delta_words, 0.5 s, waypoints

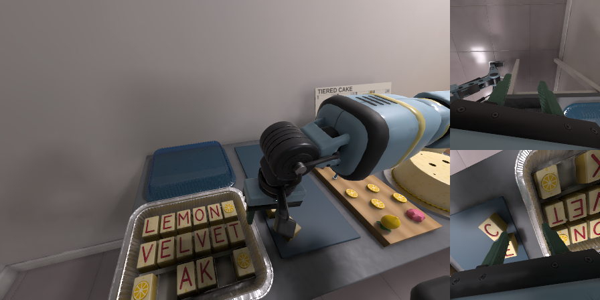R 96 355 186, -1 100 0, -99 -1 -11, 61. L -415 294 59, 0 100 1, 1 -1 100, 50. Base. Head -10 38. Camera 453, 0 62 78, 100 0 0

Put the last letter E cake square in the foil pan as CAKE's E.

R right 25 away 35 cw 44 L right 1 B500500500
